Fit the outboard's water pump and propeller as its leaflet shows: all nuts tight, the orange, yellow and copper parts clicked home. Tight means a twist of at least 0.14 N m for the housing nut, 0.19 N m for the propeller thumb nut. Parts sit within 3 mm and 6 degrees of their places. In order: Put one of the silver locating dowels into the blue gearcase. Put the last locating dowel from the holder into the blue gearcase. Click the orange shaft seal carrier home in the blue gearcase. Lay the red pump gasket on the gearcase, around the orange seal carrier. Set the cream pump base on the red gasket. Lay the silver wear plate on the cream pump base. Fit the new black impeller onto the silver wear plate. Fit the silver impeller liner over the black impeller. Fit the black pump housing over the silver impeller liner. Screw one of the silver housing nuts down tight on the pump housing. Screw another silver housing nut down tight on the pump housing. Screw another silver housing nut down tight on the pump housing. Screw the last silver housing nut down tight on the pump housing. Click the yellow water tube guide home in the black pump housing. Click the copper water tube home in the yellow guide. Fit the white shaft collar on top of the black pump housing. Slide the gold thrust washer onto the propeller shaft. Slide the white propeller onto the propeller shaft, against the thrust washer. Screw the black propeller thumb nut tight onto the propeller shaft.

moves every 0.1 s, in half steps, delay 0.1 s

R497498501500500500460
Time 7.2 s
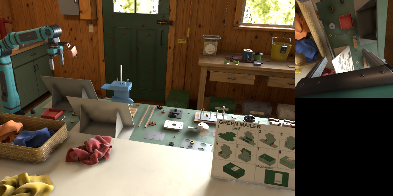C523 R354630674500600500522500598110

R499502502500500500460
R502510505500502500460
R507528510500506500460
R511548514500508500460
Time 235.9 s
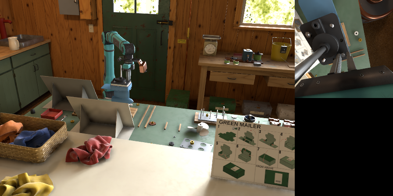C523 R470668720500600500513500599017

R497496507500372500500
R497496507500372500500
R495496506500374500500
R496498505500376500500
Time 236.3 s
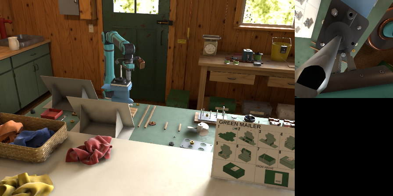C523 R470668720500600499435500576017

R494498504500390500500
R497498503500410500500
R497496503500448500500
R499496502500494500500
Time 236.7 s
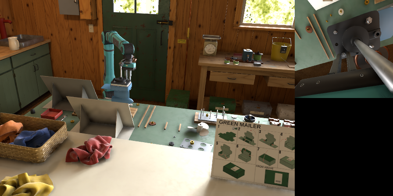C523 R470668721501600500402501519017

R499496502500544500490
R502498501500584500500
R502498501500610500500
R503498499500624500500
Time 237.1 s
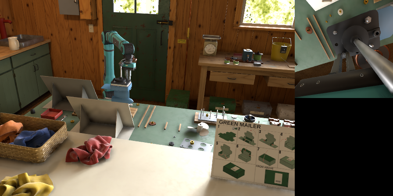C523 R470668721500600500413500549013

R501498498500628500500
R501498498500628500500
R501498498498626499500
R498498499498626499500
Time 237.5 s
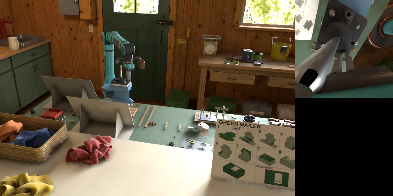C523 R470668720499600500477500597012

R498498499498616499500
R497498501498596499500
R497498501500566500500
R497498503500534500500
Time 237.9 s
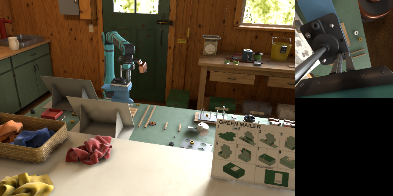C523 R470668719500600500546500589012

R498498504
hold
hold
R498498504500482500500
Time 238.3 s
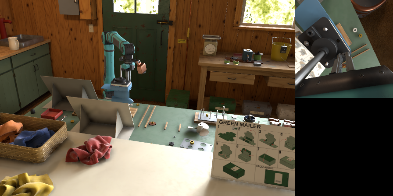C523 R470668719500600500554500584012

R499498506500462500510
R499498506500426500505
R499496506500396500500
R499496506500376500500
